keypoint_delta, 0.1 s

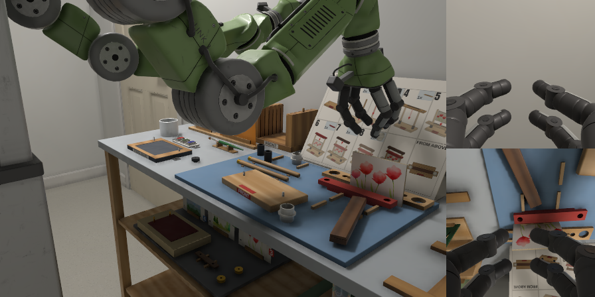R 283 168 698, 28 94 20, -58 0 81, 21, tips 18 -19 147, 18 18 146, -18 18 146, -18 -18 146. L 248 -78 1047, 80 -29 53, 4 -85 -52, 21, tips 18 20 146, 18 -18 146, -18 -18 146, -18 17 146. Base. Camera 381, -1 29 96, 100 2 0

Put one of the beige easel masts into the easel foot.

R500500500503500496497500504t500500500i500502500m500502500r500498500 L527522489534528442526519466t500500500i500498500m500498500r500502500 B500500500
